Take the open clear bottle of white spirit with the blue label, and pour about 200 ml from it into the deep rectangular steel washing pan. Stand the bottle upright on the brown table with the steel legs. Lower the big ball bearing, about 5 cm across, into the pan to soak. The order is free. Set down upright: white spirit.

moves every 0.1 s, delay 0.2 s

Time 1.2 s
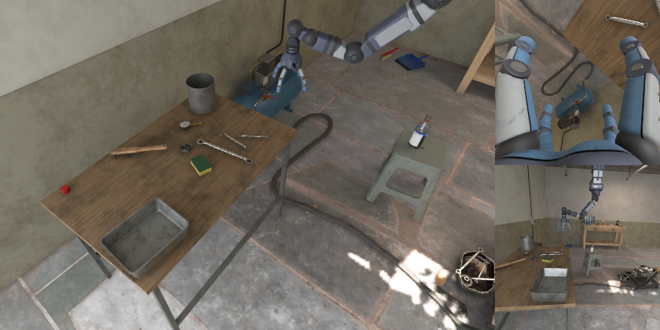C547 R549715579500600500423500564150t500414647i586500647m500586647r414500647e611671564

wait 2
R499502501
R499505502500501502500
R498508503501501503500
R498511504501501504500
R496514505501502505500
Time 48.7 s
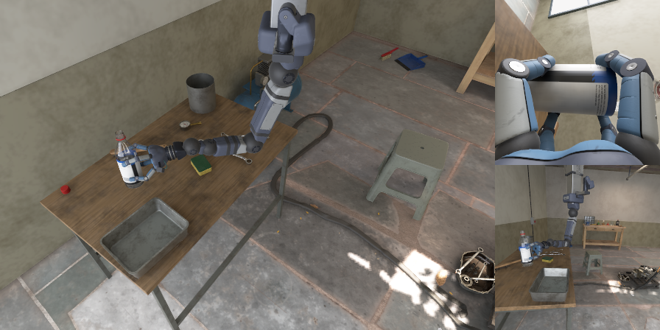C547 R383732463405507468470443577088t500445646i551495646m497549646r448506646e504742503

R479529530507506501500
R488535519
R494534510502502500500
R498528503
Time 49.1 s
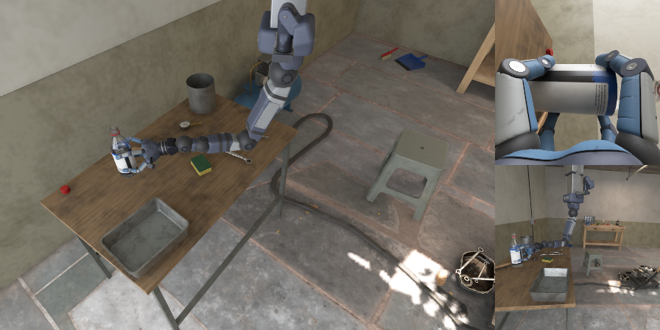C547 R371741480402509480480433571088t500445646i551495646m497549646r448506646e498739506

R499520500
R499513499
R500508500
R500503500
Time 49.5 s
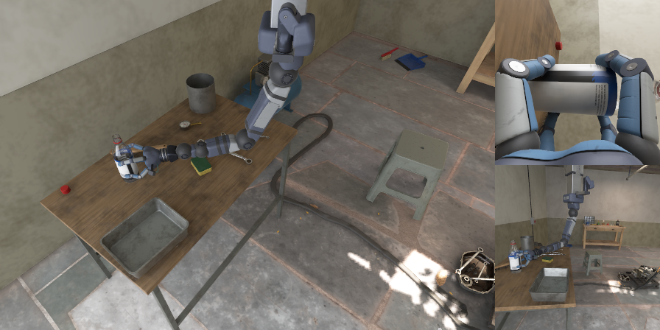C547 R370752482402509482481432571088t500445646i551495646m497549646r448506646e497739506

hold
hold
hold
hold
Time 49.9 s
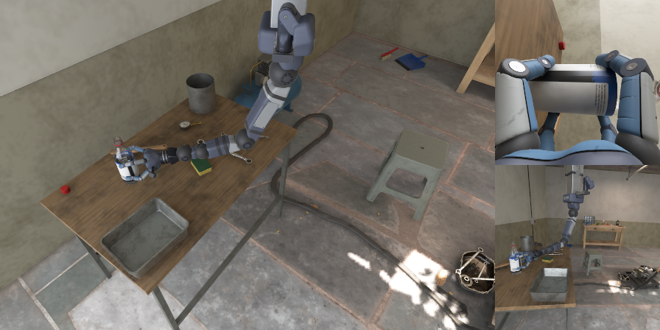C547 R371754482402509482480432571088t500445646i551495646m497549646r448506646e497739506

hold
hold
R500501499
R500503499
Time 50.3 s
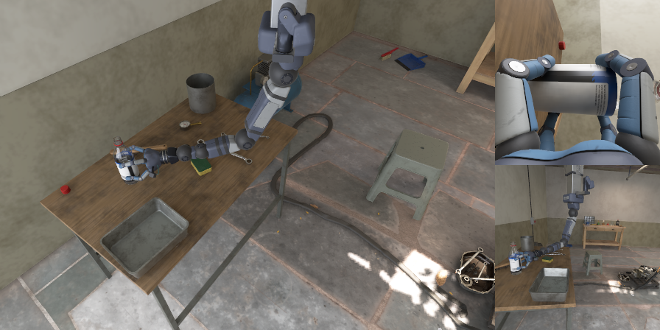C547 R371754482402509482480432571088t500445646i551495646m497549646r448506646e497739506

R500504500
R499503500
R499503500
R499504500
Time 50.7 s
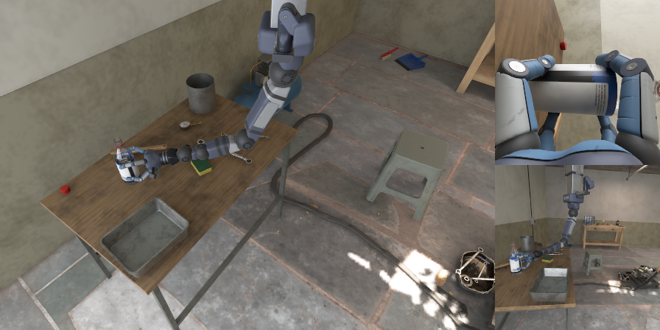C547 R371755482402509482480432571088t500445646i551495646m497549646r448506646e497739506

R500504500
R500504500
R500506500
R501507500
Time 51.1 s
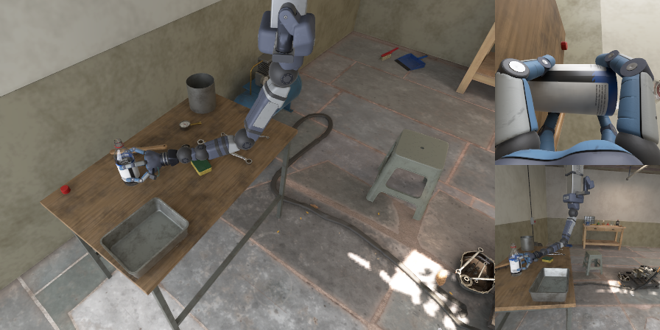C547 R370756482402509482481432571088t500445646i551495646m497549646r448506646e496739506

R502499500i479505496m502475494r526493495
hold
hold
hold
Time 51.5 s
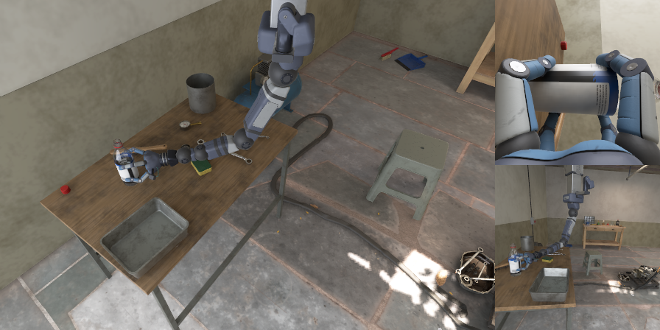C547 R370757482402509482480433571088t500446646i551495646m497549646r448506646e496739506

hold
hold
R500500500t500508499i489503499m501487498r513497498
Rt500499500i500500501m500500501r500500501
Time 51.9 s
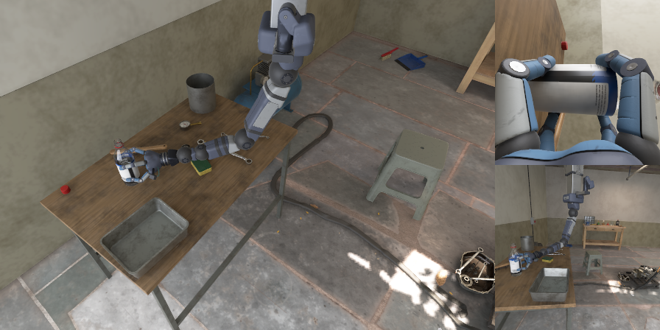C547 R370757482402509482480432571087t500446646i551495646m497549646r448506646e497739506

Ri501500500m500501500r499500500
hold
Rt500501500i500501500m501500500r501499500
Rt500499500i501501500m501500500r501499500
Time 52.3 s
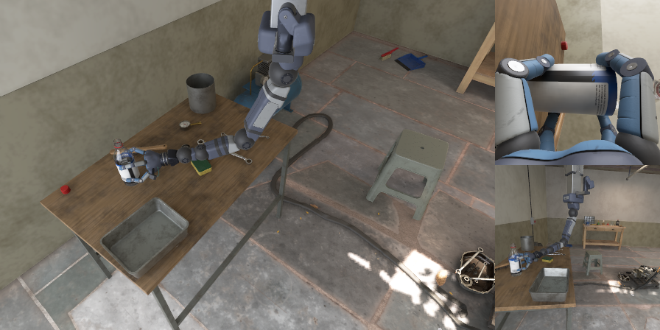C547 R370756482402509482480432571093t500443646i553494647m496552647r445507647e496739506

Rt500496500i505502500m502504500r497498500
Rt500492500i510504500m504511500r492496500
Rt500488500i515505500m505516499r487495500
Rt500489500i513504500m504517499r484494499
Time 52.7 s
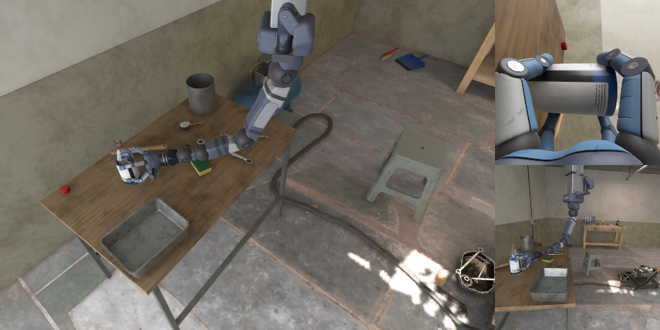C547 R370756482402509482480432571098t500440646i556495647m496554647r444508647e496739506

Rm501510500r491495500
Rt500499500i503501500m500503500r497497500
hold
hold
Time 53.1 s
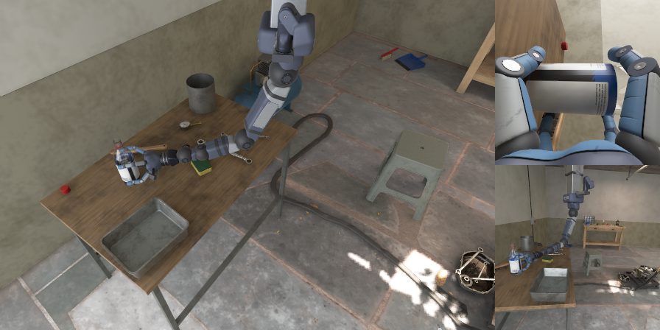C547 R370757482402509482480432571127t500429647i570499647m500571647r429501646e497739506

R502500501
R506500501501500501500
R513499503
R521498504501500500500
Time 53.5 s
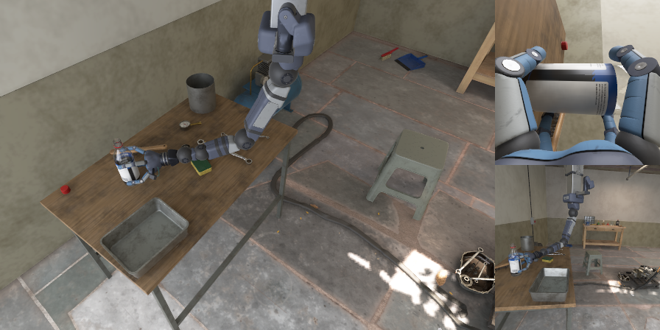C547 R371757482402509482480432571124t500430647i570500647m500570647r429500647e498739506

R527498505502499500500
R531498505502499501500
R528498506502500501500
R521498504
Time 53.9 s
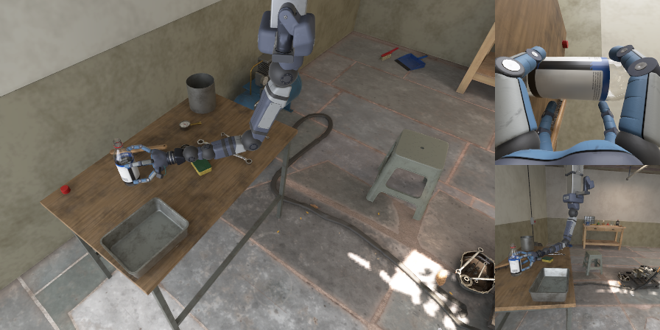C547 R379756483402509481480431569124t500430647i570500647m500570647r429500647e505742508

R512498502
hold
hold
hold
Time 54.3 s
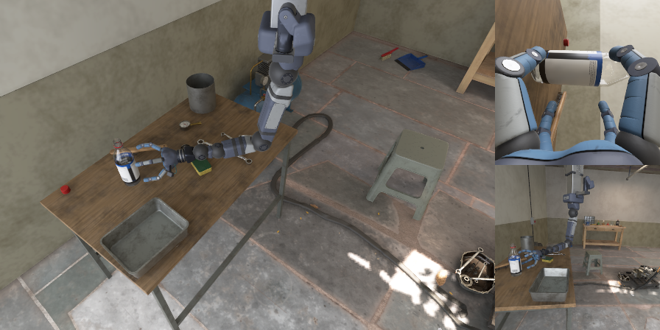C547 R388755485402509481481429568124t500430647i570500647m500570647r429500647e515745509

hold
R501499502501500499500t500504500i499500500m500498500r502500500
R502497504503500496500t500507500i495500500m500495500r505500500
R503495508505501493500t500510500i492500500m500491500r508500500
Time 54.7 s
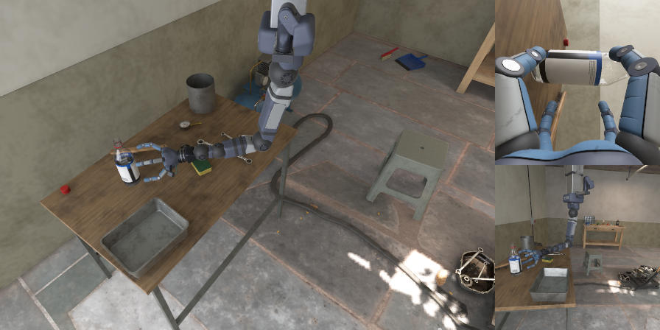C547 R388755485402509481481429568124t500430647i570500647m500570647r429500647e515745509

R505493511507501489500t500510500i489500500m500489500r510500500
R507491515508501487500i489500500m500488500r511500500
R508490517509501485500t500504500i488500500m500489500r512500500
R509491518510501484500t500503500i488500500m500489500r512500500
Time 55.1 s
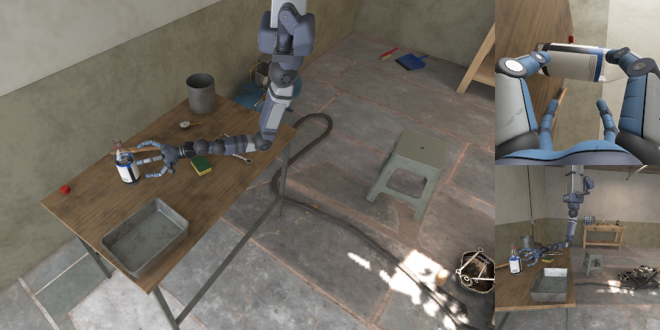C547 R390753489404522484473427562103t500441647i561500647m500560646r438500647e516745510

R510492518510501484500t500505500i488500500m500489500r512500500
R511494519509501484500t500507500i495500500m500495500r505500500
R512496520508500483500t500508500i495500500m500495500r505500500
R513498520507500482500t500505500
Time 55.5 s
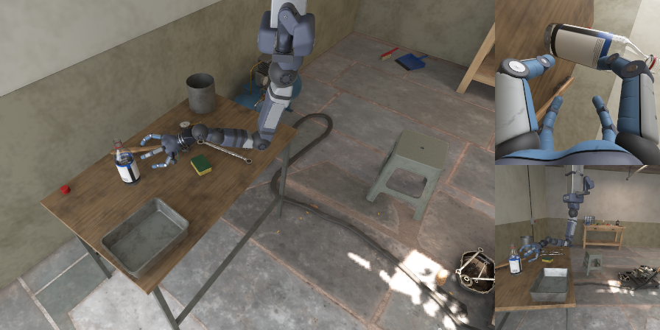C547 R394750497411545490457427552085t500446647i547500647m500548646r452500647e512744511

R513499522507501483500t500505500
R512500520506501486500t500502500i497500500m500497500r503500500
R511503515504500489500t500507499i489500498m500490498r510500498
R510504513503500491500t500502500i500501500m499500500r501500500
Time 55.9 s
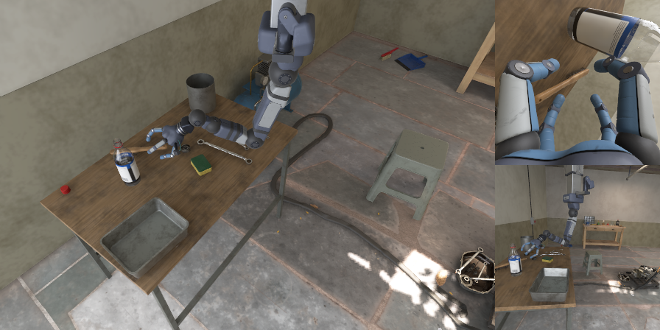C547 R400750505423563495442433546076t500453647i545500647m500545647r455500647e506743512

R510504513502500491500m500502500r498500500
R514506520503500488500i505500501
R520511527504501484500
R524514531504501482500
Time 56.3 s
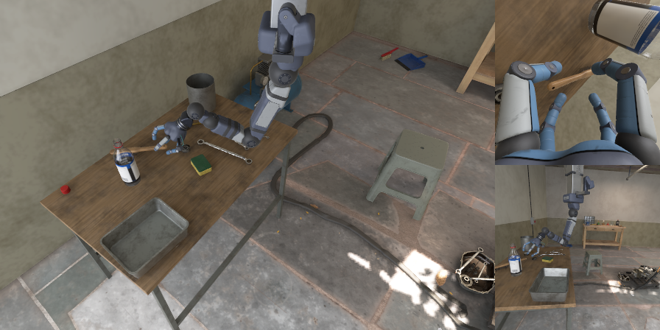C547 R405751511433574499433439543069t500457646i542500646m500542646r458500646e503742512

R526516532503501481500
R525516530502502482500
R522514527501502485500
R516510519501501489500
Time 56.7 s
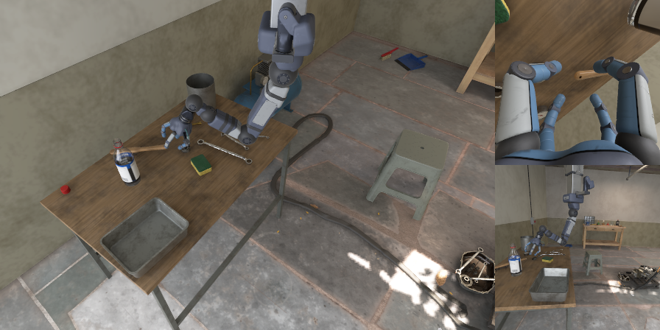C547 R416758525456589503419458541071t500456647i543500647m500544646r456500646e498740517

R510507512501501492500
R505503506
R501501502
hold
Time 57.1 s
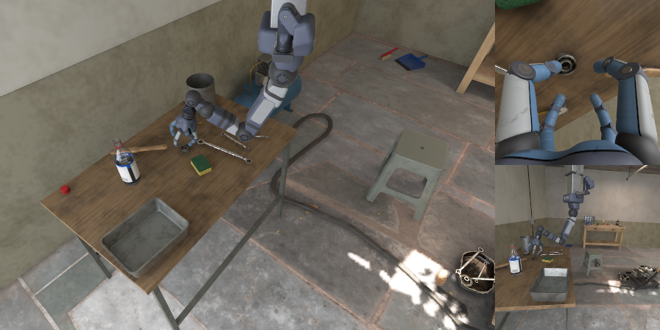C547 R422762532468595505414469542071t500456647i543500647m500544646r456500646e497739519

hold
hold
hold
R500502500499500498500t500503500i496500500m500497500r503500500
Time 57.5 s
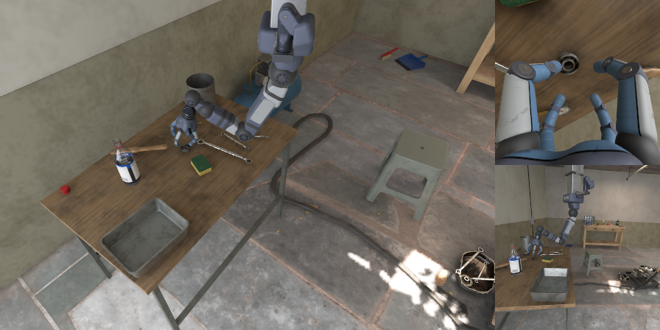C547 R423762532469595505414470542071t500456647i543500647m500544646r456500646e497739519

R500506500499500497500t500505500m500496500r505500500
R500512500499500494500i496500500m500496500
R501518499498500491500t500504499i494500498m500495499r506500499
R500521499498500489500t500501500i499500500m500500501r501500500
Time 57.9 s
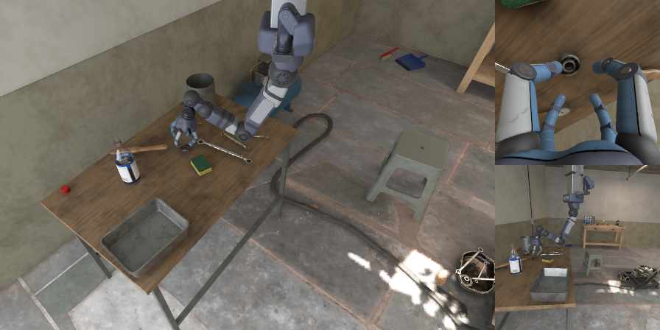C547 R423763532471596505414472542067t500459647i541500647m500542646r458500646e496739519

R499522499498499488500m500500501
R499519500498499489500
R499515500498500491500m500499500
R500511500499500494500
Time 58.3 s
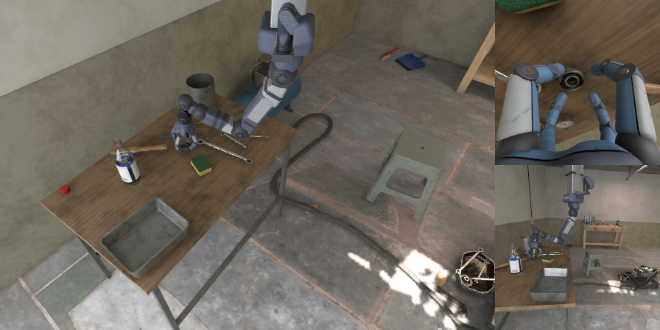C547 R423773532489599501410489542062t500461646i539500647m500540647r461500646e491736520

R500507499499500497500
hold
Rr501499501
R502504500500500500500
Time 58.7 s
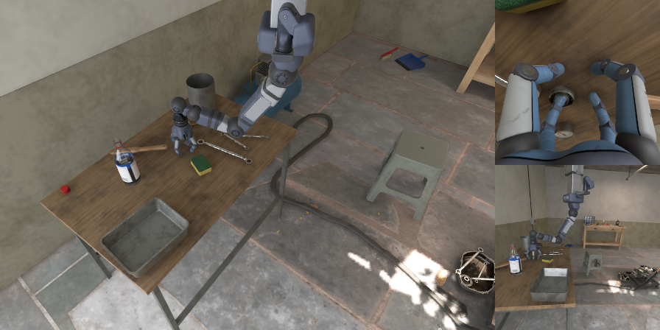C547 R423776532496600501409496542062t500461646i539500647m500539647r461501646e488734520

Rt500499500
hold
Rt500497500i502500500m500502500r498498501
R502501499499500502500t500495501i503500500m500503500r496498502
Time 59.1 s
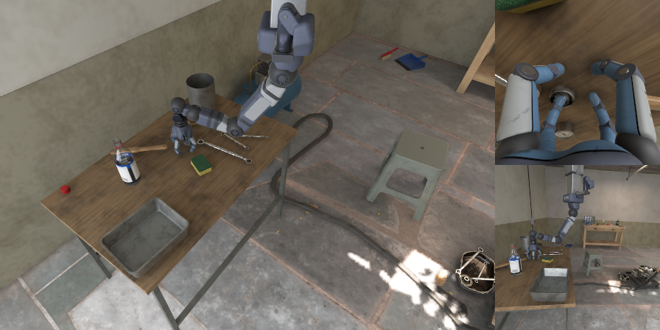C547 R423776532497600501409497542062t500462646i539500647m500539647r461501646e488734520

R502498499499500504500
R502493499500500508500t500497500r495498501
R502487501500501511500t500500499
R504485506500506512500t500501500r499500499
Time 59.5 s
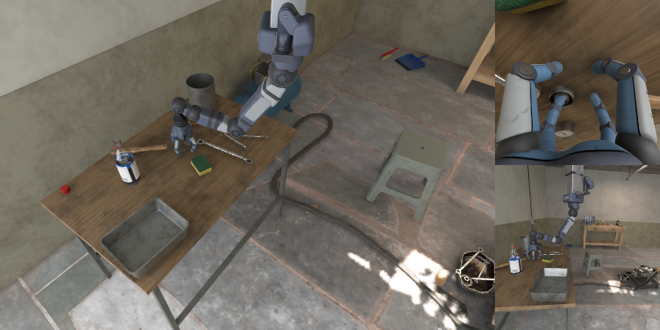C547 R423775532495600501409495542068t500457647i541500647m500541647r459500648e489735520

R505486511500511510500t500501500r501501499
R507490514499514507500
R506493516499515505500
R506496516498515503500
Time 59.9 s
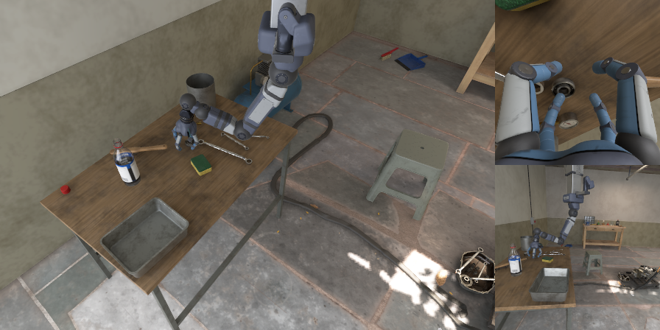C547 R425769535478598503416480551068t500458647i542500647m500542647r457499647e497739520

R505496514498513502500
R503497509499509502500
R502499505500506501500
R502500502
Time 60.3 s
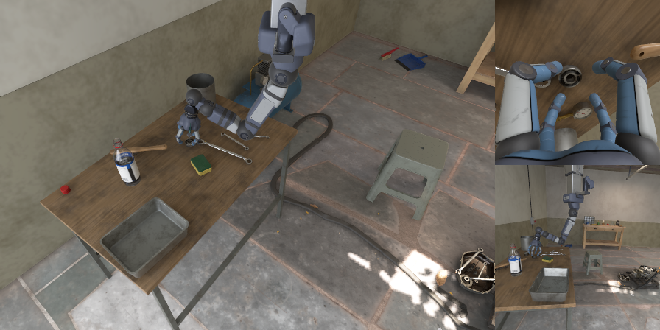C547 R427767541475597505429478567068t500458647i542500647m500542647r458500647e499740522

hold
R500500500
hold
Rt500502500i498500500m500498500r502500500
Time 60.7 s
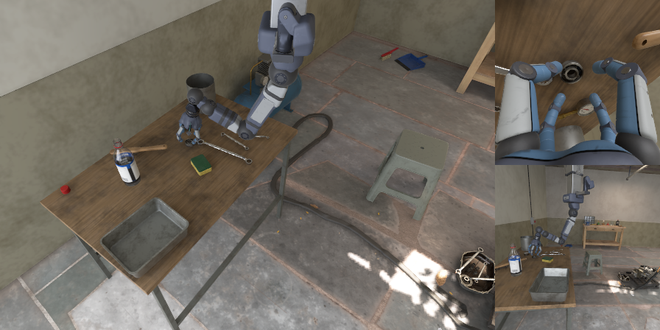C547 R427767542474596506432477570068t500458647i542500647m500542647r458500647e499740522

R500503500499500498500i497500499m500497499r503500499
R499506501499500496500t500507499i490500498m500490498r510500498
R499511501499500493500t500502500i498500500m500498500r502500500
R499515501498500490500t500505499i494500499m500494499r507500499
